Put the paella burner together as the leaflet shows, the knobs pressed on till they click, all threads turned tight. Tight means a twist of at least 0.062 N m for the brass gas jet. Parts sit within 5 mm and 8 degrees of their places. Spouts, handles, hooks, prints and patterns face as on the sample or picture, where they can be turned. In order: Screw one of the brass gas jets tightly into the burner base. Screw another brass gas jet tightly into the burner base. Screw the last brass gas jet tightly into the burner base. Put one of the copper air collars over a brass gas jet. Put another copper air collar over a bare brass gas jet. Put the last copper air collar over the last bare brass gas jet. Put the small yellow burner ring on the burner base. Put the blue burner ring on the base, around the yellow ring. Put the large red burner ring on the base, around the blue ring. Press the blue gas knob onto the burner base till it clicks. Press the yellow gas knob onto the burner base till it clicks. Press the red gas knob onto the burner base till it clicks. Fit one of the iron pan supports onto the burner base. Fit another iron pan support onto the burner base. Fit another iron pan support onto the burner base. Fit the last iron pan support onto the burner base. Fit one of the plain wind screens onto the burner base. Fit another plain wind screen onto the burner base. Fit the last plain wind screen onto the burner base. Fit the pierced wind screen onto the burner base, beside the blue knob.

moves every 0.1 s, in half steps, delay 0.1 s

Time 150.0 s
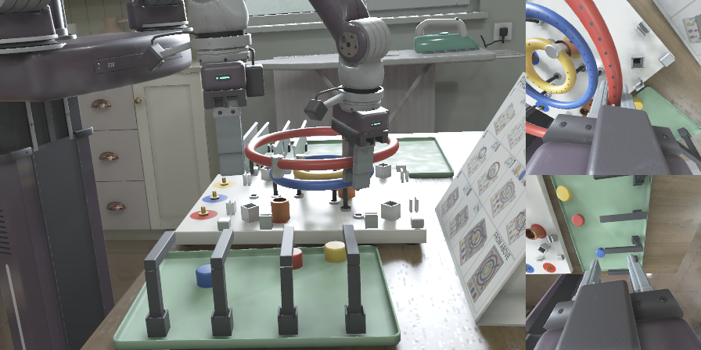C516 R480546425500600501502501400049e452427442 L526575479494599513535514407022e495469506

L497516504
hold
hold
hold
L497496504505500502500
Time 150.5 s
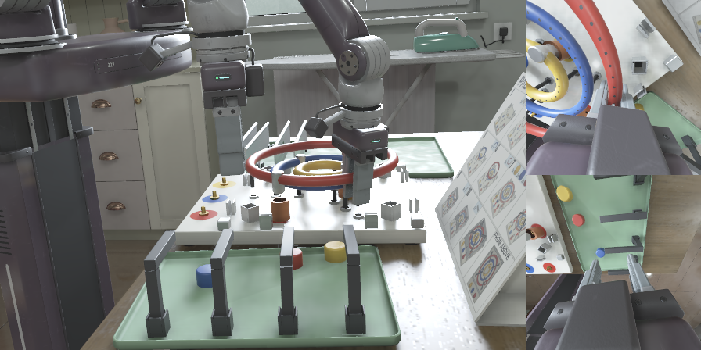C516 R480546425500600501502501400049e452427442 L526579479495599513535514408022e495471506

hold
L501498506
L500500509
L500504509503498501500
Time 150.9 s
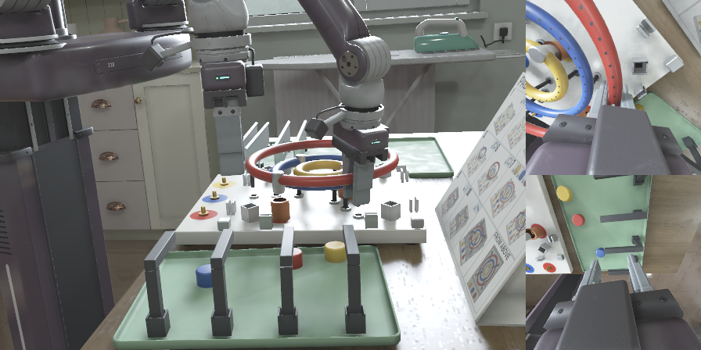C516 R480546425500600501502501400049e452427442 L527579479494599514535515408022e495472506

L498510505
L497514504
L497514504
L499508503
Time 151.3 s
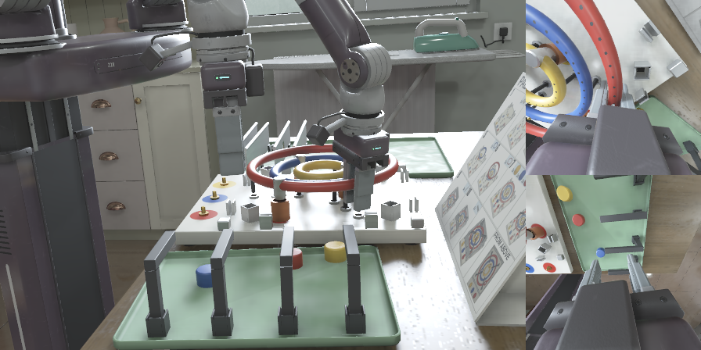C516 R480546425500600501502501400049e452427442 L527583480494599513536514408022e495475506

L497504504
hold
L497496504
hold
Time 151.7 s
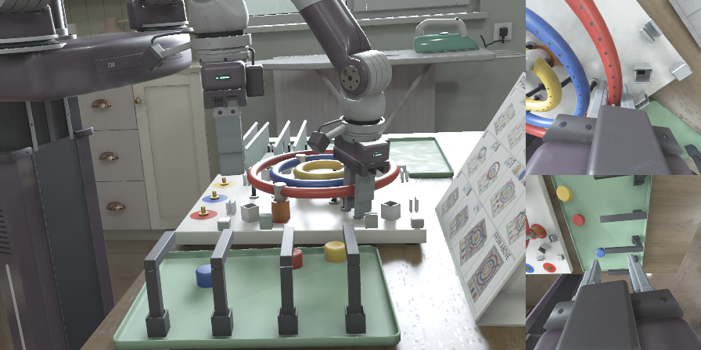C516 R480546425500600501502501400049e452427442 L527584480495599514536515408022e496477506

hold
hold
hold
L497496506
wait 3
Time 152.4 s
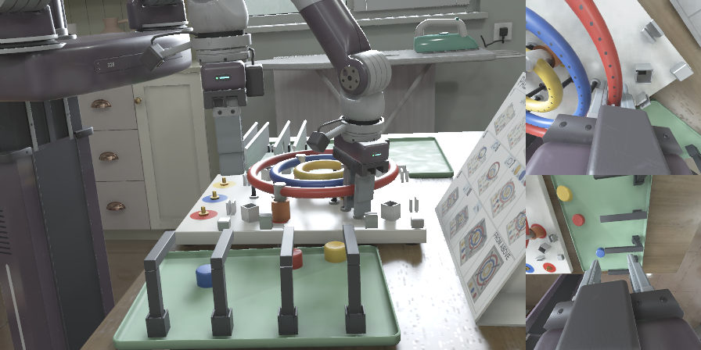C516 R480546425500600501502501400049e452427442 L527584480495599513536514408022e496476506

L497500504500500500510
L497500504500500500506
hold
hold
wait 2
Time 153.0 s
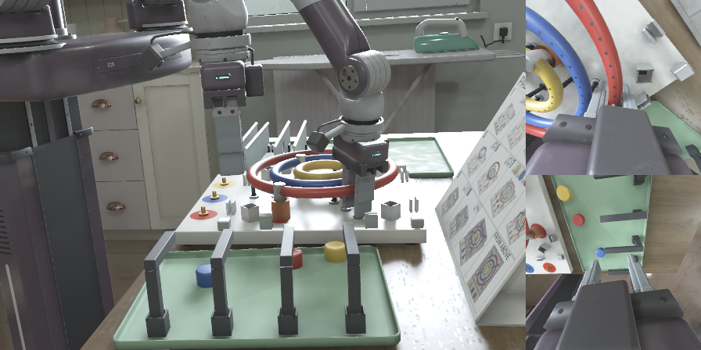C516 R480546425500600501502501400049e452427442 L527584481494599514536515408028e496476506

L498488501
L499474498
L500456496
L502440495
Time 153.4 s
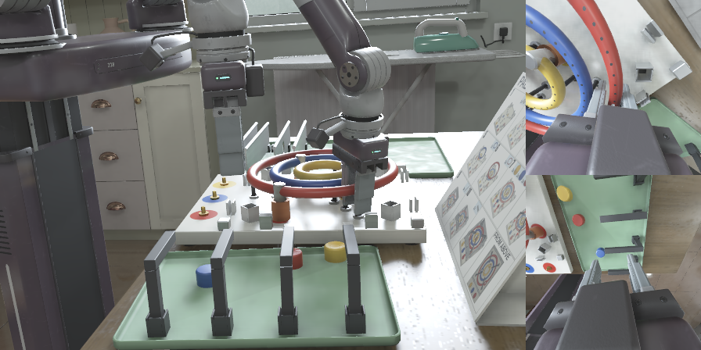C516 R480546425500600501502501400049e452427442 L527581480495599513536514408028e495472506

L502432495496500497500
L502430495489500497500
L501440497487500496500
L501454497487500496500
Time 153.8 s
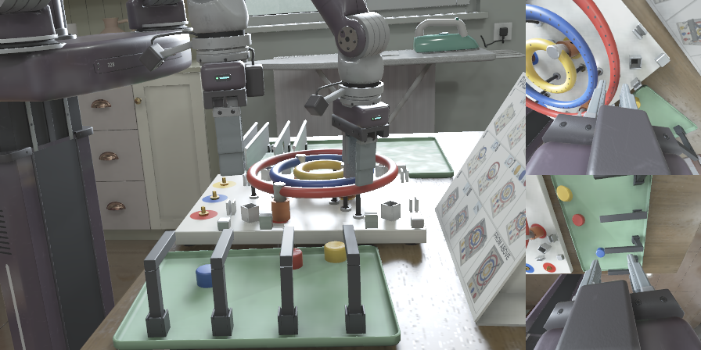C516 R480546425500600501502501400049e452427442 L528567478497600508536509407028e493459509

L500472500490500498500
L500486500
hold
hold
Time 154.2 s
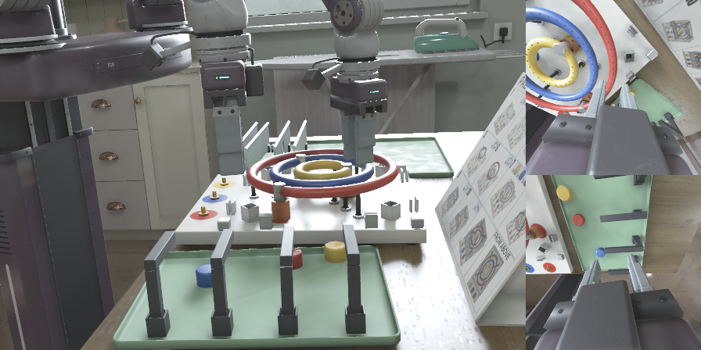C516 R480546425500600501502501400049e452427442 L528562478498600502537503407028e493455510

L499498503499500498500
L497498504 B500500501
B496500510
B489500526
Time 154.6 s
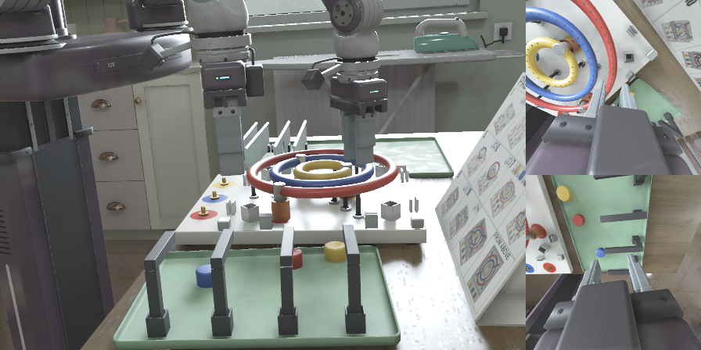C516 R481546426500600501503501400049e452427443 L528562478499600502537502407028e492454512

B483500543
B478500555
B476500560
B477499557
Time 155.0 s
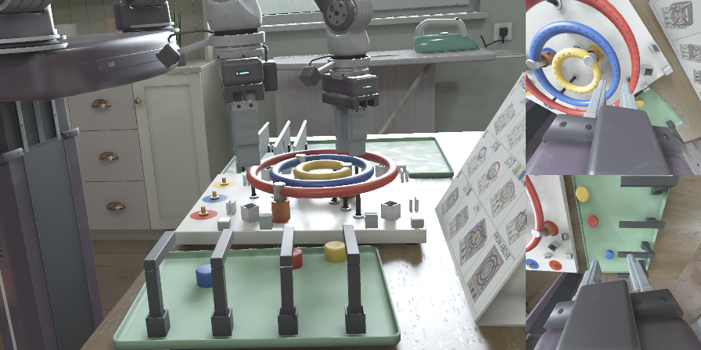C516 R486546440500600501517501401049e455427454 L525562498499600502549502413028e484454528

B481499549
B487500533
B495500515
hold
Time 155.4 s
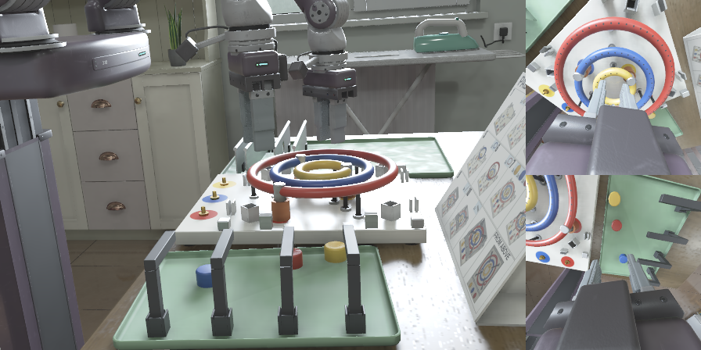C516 R488546453500600500529501404049e457427462 L520562517499600501560502420028e478455538

L502500499
hold
hold
hold
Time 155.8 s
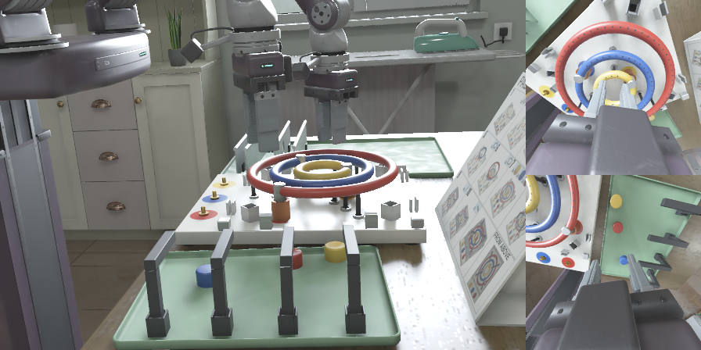C516 R489546453500600501529501404049e457427461 L521562516498600502560502420028e478454538

hold
hold
hold
R489496497500504500500 L496488513
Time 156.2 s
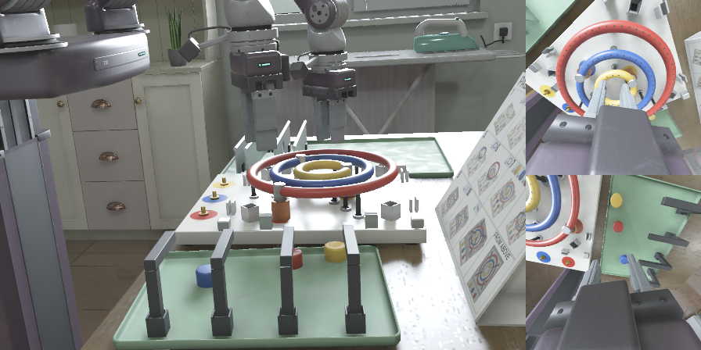C516 R489546453500600501529501404049e457427461 L521562516498600502560502420028e478455538

R477498490500510500500 L492476529500502500500
R460514480499518498500 L489472553500506500500
R447536471497526499500 L485474575500510500500
R440554466498530501500 L483478592500510500500
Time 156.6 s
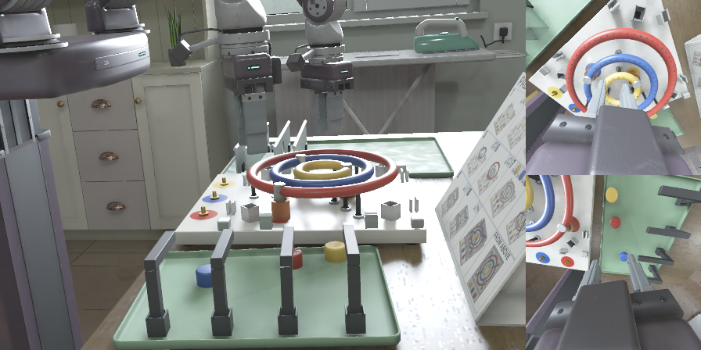C516 R483549449500600500519500402049e456428457 L519557524499600501557502418028e477447545

R437566465500532500500 L482480600500510500500
R440578468500528500500 L480482605500510500500
R452584473498524501500 L480482605500512500500
R468584481498516501500 L480482605501512502500
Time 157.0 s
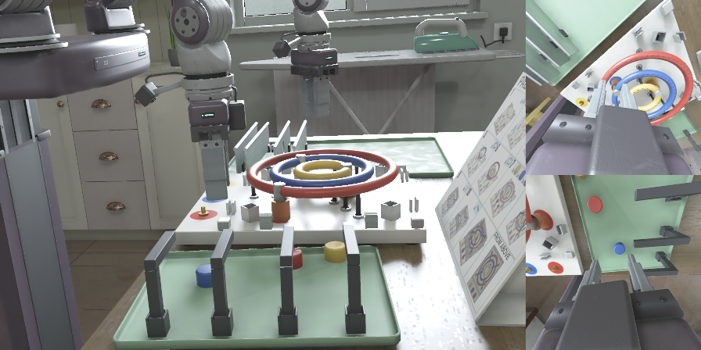C516 R471564442500600500497500400049e460440446 L515553546499600500551501414028e474439558

R478582489500510500500 L481482607501510502500
R489564497 L481484607502510499500
R496540500 L480484605502512499500
R498518501497500499500 L478482606501512502500
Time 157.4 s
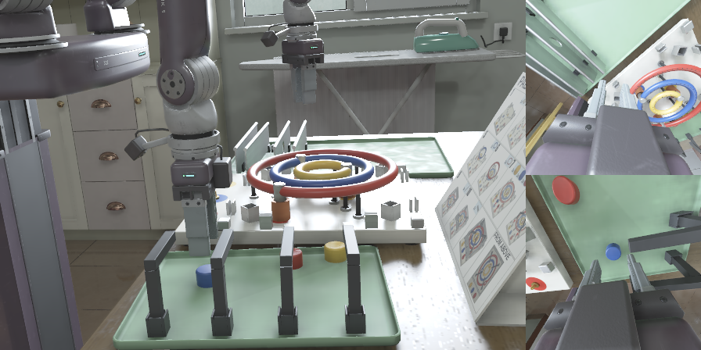C516 R467580440499600501490501400049e463454441 L512550568500600500543500410028e471434571

Re473510517 L480484605501510502500
Re471504517 L482486600502510499500
Re470504516 L482490591503510501500
Re470504516 L486496568503508501500
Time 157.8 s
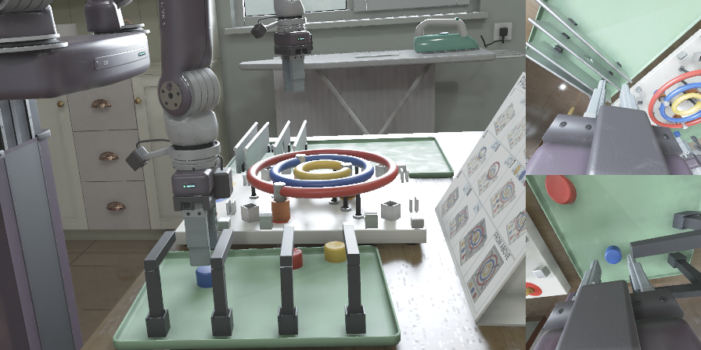C516 R467582440499600500490500400049e464455441 L507547590500600499536499407028e468432583

Re470504516 L491500543
Re470504516 L495500521
Re470504516
Re469504514
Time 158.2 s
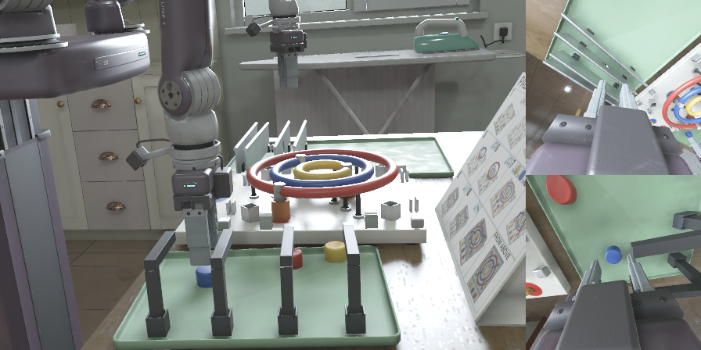C516 R467582440499600500490500400049e464455441 L506547598499600500533500406028e467432586

Re469504514
Re469504514 L498500501
Re469504514
R498500501e469504514 L498498501
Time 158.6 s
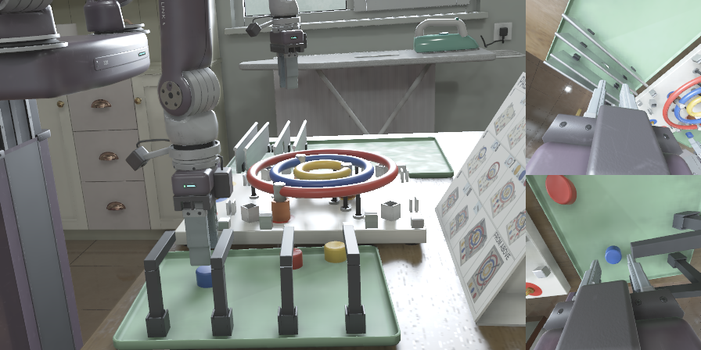C516 R467582440499600500490500400049e464455441 L506547598499600500533500406028e467432587

Re462506522
Re462506522
Re462506522
Re462506522
Re462506522
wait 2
R500510500502500499500
R500520500
R498526501
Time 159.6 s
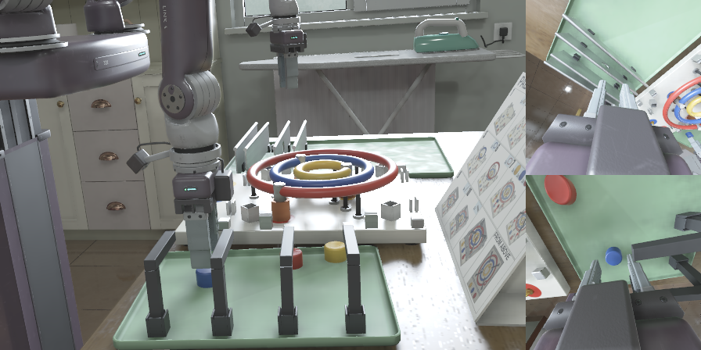C516 R467584440499600501490500400049e464457441 L506547598499600500533500406028e467432586

R500530500
R498528501
R497522499
R497512499
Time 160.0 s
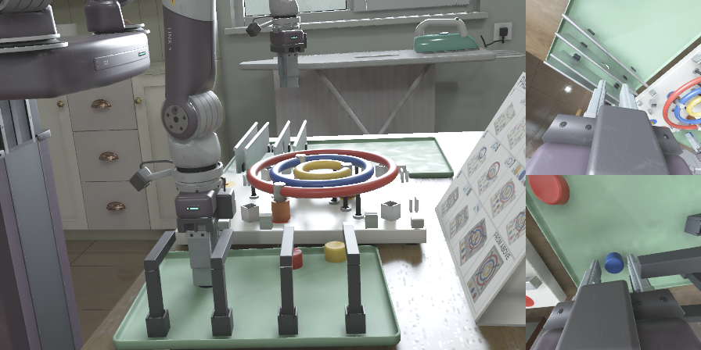C516 R467590440499600501490501400049e465463440 L506547598499600500533500406028e467432586

hold
R498498501
R498498501500500500460
R498498501500500500460
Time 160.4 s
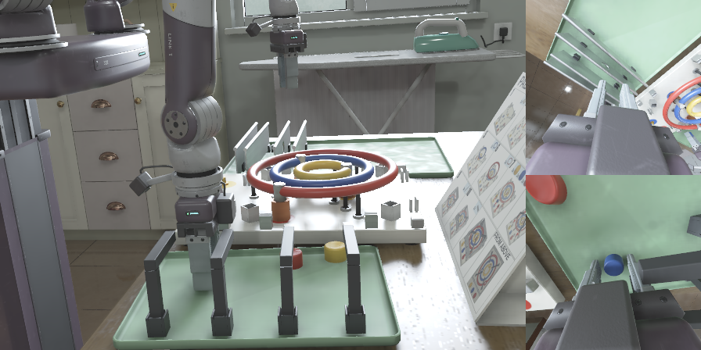C516 R467591440499600501490500400044e465464440 L506547598499600500533500406028e467432586

R498498501500500500460
R498498501500500500490
R498498501499500498490
R499498498499500498490
hold
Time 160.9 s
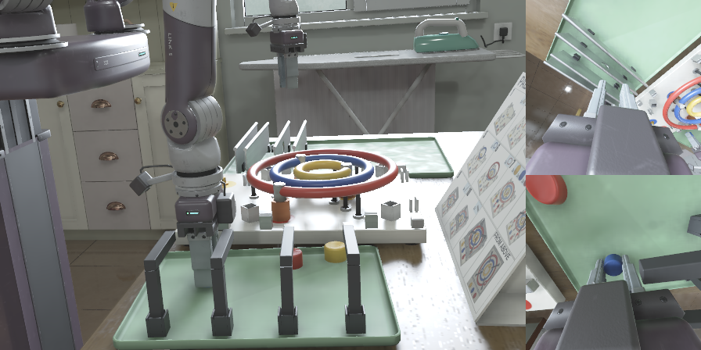C516 R467591440500600500490500400032e465464440 L506547598499600500533500406028e467432586

hold
hold
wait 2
R497484504
R498466510500498500500
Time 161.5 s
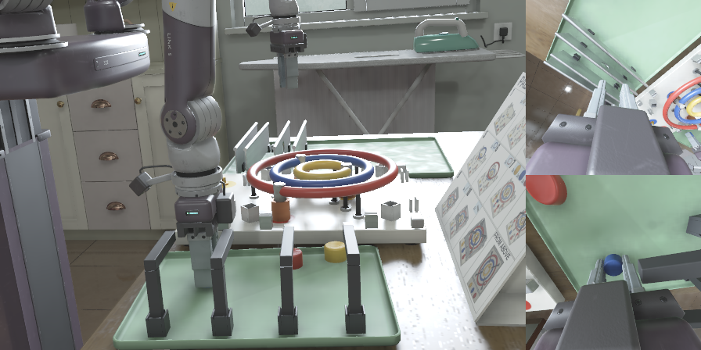C516 R467590440500600500490500400032e465462440 L506547598499600500533500406028e467432586

R498450530500492500500
R497444556500484500500
R496452579500478500500
R495468595502472499500
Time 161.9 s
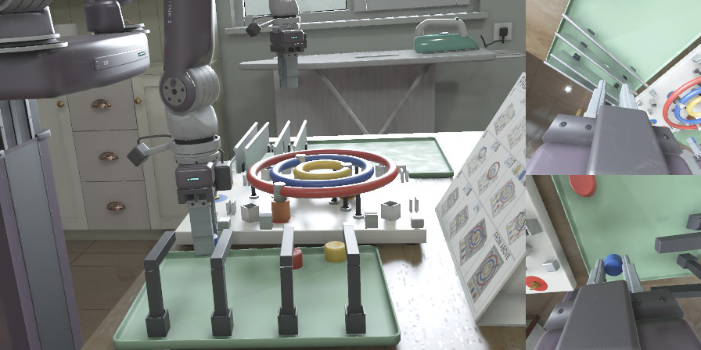C516 R466579451500600499501499400032e466452451 L506547598499600500533500406028e467432586

R495482604503470501500
R495490608503468501500
R495492608502468499500
R494492607502470499500
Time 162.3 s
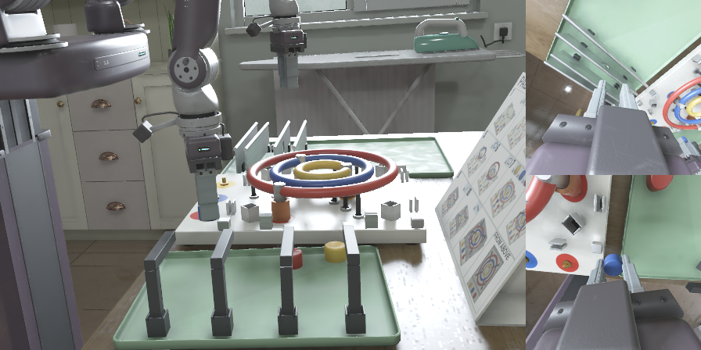C516 R466576473500600499524499403032e470449473 L506547598499600500533500406028e467432586

R494492607503470501500
R494492607503468501500
R495494604503468501500
R496496606503468501500
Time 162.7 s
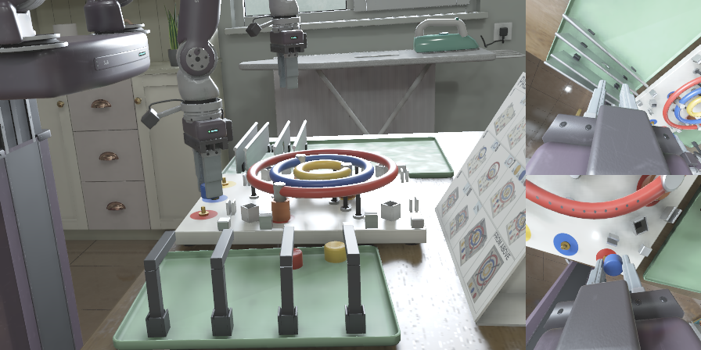C516 R465575496500600499546499411032e466448497 L506547598499600500533500406028e467432586

R495502599503470501500
R496510588503474501500
R495518559502482499500
R497522533502490499500
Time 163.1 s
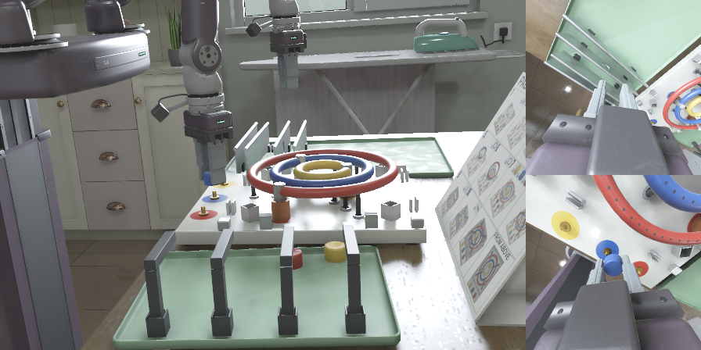C516 R464577515500600500562500421032e461450513 L506547598499600500533500406028e467432586

R498516513
hold
hold
hold
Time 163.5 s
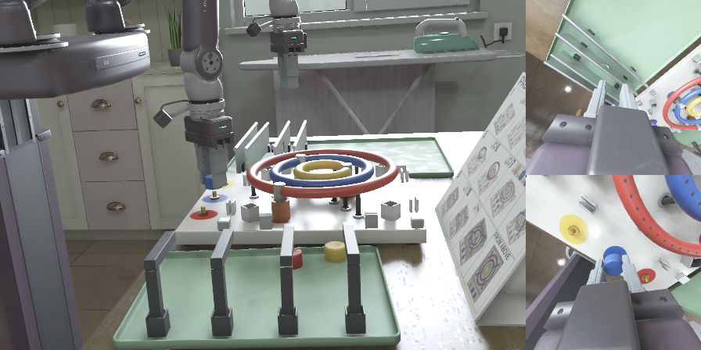C516 R464579516499600500563500422032e461452514 L506547598499600500533500406028e467432586

R497502495
R498508492499500498500
R499516494
R498520496
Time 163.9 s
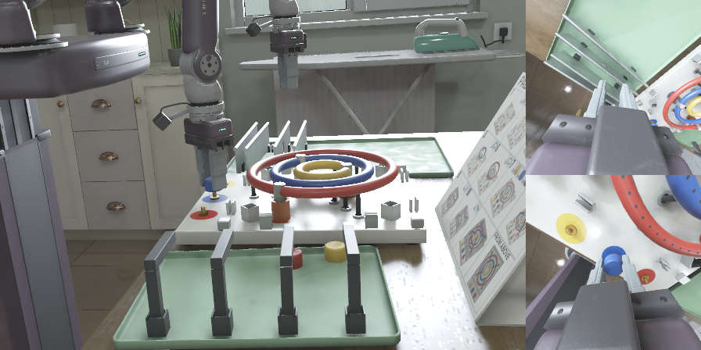C516 R464581515500600500563500422032e462454514 L506547598499600500533500406028e467432586

R499520498
R497518499
R497520499
R497526499
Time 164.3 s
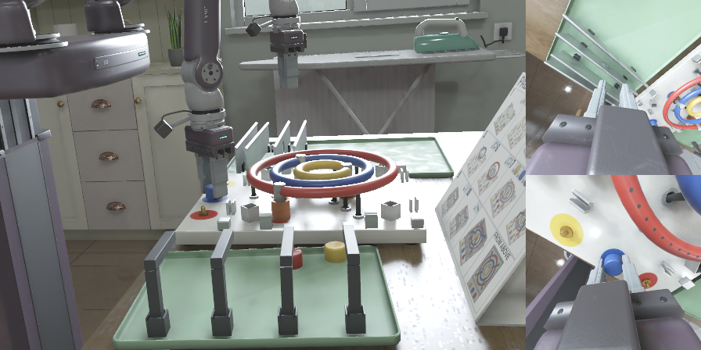C516 R464584515499600500563500422032e463456514 L506547598499600500533500406028e468432586

hold
hold
R497518499
R497510499
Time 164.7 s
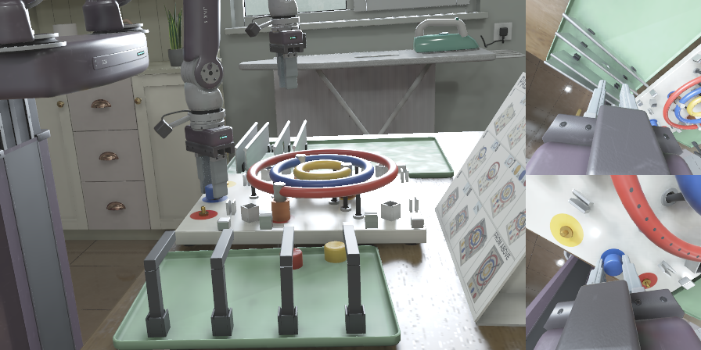C516 R464584515500600500563500422032e463456514 L506547598499600500533500406028e468432586

R497502499
R497494499
R497492499
hold
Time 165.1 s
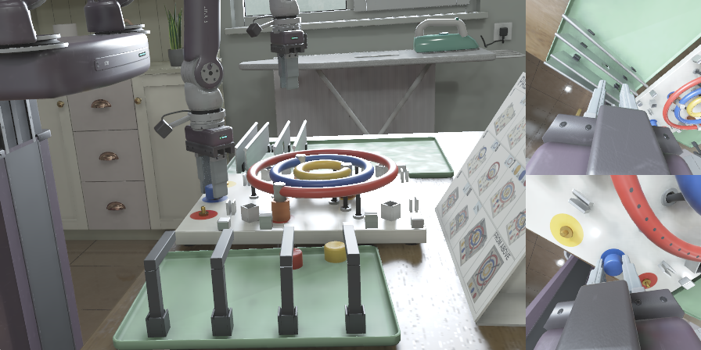C516 R464584515500600500563500422032e462456514 L506547598499600500533500406028e467432586

hold
hold
R497492499502500499520
hold
hold
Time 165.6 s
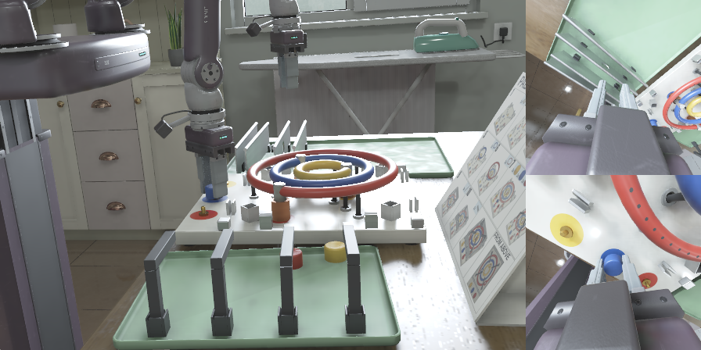C516 R464583515500600500563500422052e462455514 L506547598499600500533500406028e467432586

hold
R499498498
R499484498
R500464496
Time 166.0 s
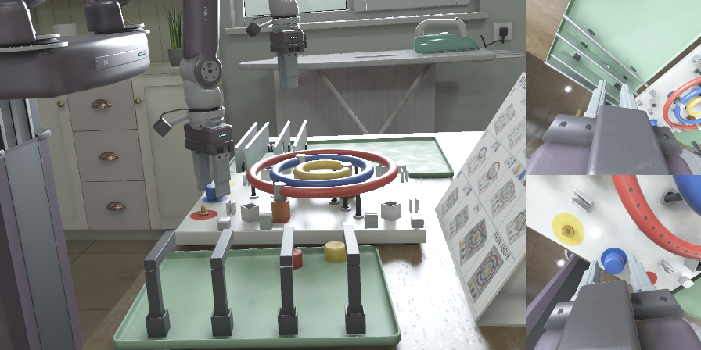C516 R464582515500600500563500422052e462454514 L506547598499600500533500406028e467432586

R507442487
R517426473498498501500
R537432449
R552450430500498500496
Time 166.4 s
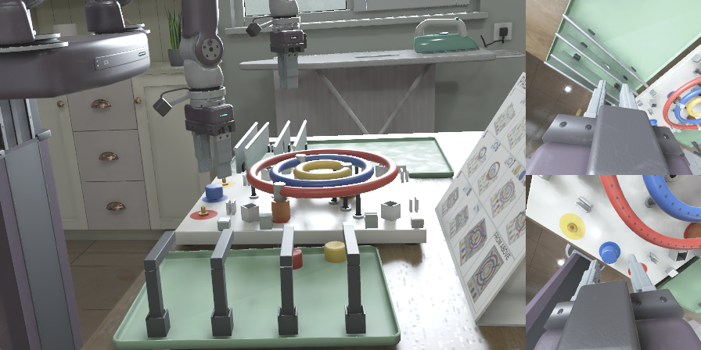C516 R467569511500600500563500423052e460441505 L506547598499600500533500406028e467432586

R562472420500496500500
R569490417
R568500413500496500500
R567502411
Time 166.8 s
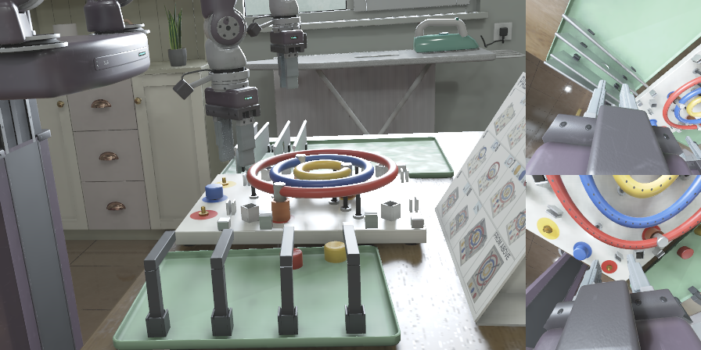C516 R481564495500600501565501424048e466439489 L506547598499600500533500406028e467432586

R567502411497496499500
R567504411497496499500
R566504410
R567506411499496498500
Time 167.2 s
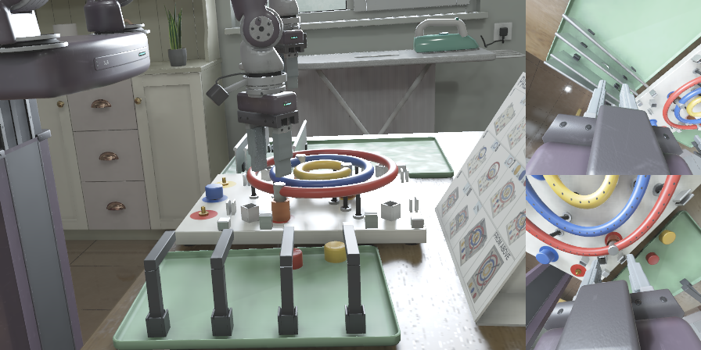C516 R496565476499600501567501426048e470444474 L506547598499600500533500406028e467432587

R566514414
R561524419497496499500
R552544430
R539558448500498500500
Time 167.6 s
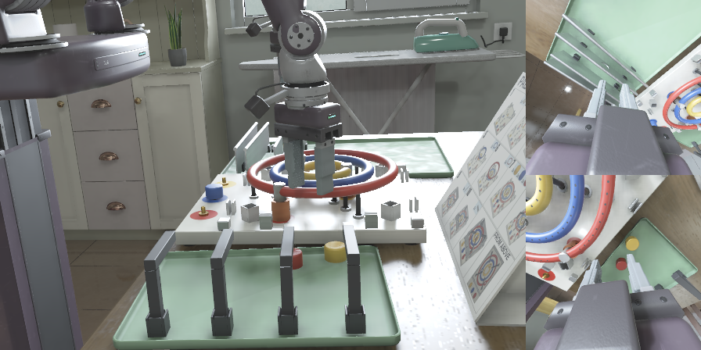C516 R510569459499600501569501428048e474455464 L506547598499600500533500406028e467432586

R520556469
R509542486
R500524496
hold
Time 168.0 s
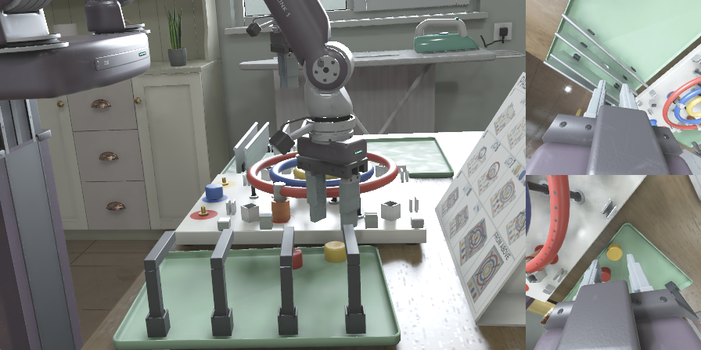C516 R514580454498600501570502428048e476465461 L506547598499600500533500406028e467432586

hold
R500498500
R500500500
R502508499499500498500
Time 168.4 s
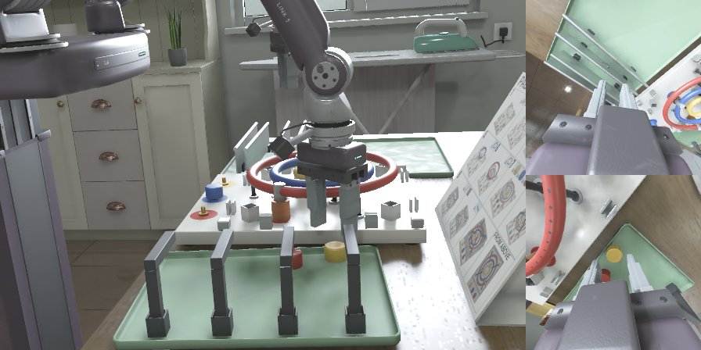C516 R514581454499600501570501428048e477465461 L506547598499600500533500406028e467432586

R502518499
R499526498
R499530498
R499528498
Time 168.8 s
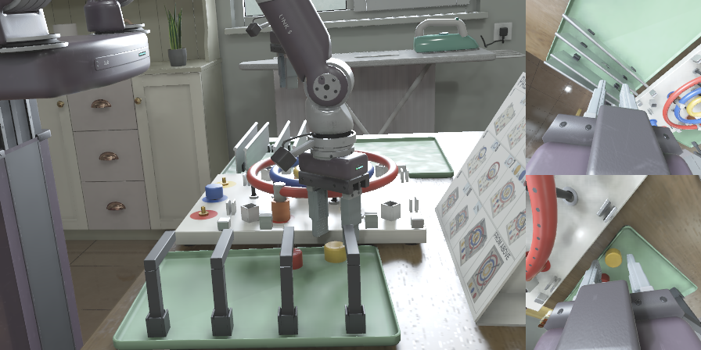C516 R515586453499600500570501428048e477470461 L506547598499600500533500406028e467432586

R497522499
R497512499
R498502501497500499500
hold
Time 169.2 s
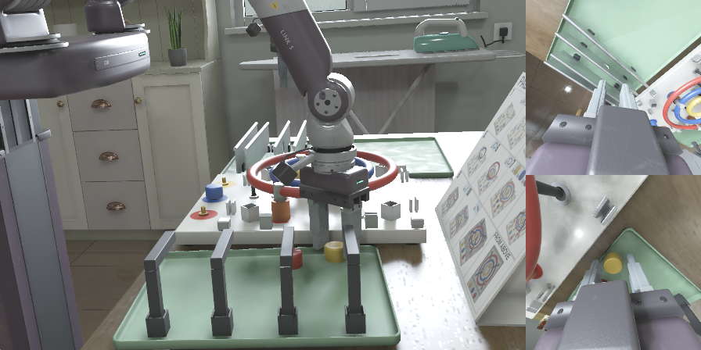C516 R515590453500600500570500428048e478473461 L506547598499600500533500406028e467432586

R498498501500500500500
hold
R499498498500500500460
R499498498500500500460
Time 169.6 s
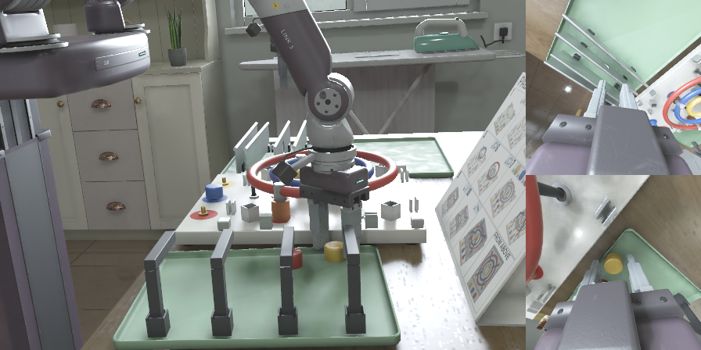C516 R515590453499600500570500428033e478473461 L506547598499600500533500406028e467432586

R497498499500500500466
hold
hold
hold
R500480500
